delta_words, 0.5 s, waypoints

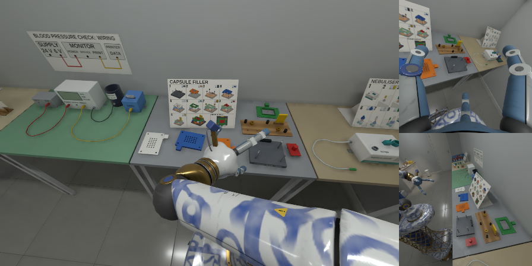R 118 363 269, 65 32 69, 72 2 -69, 142, tips 0 -82 147, 71 41 147, -71 41 147. Base. Head 7 49. Camera 758, 0 76 65, 100 0 0

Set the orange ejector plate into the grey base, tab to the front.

R right 0 B603602511
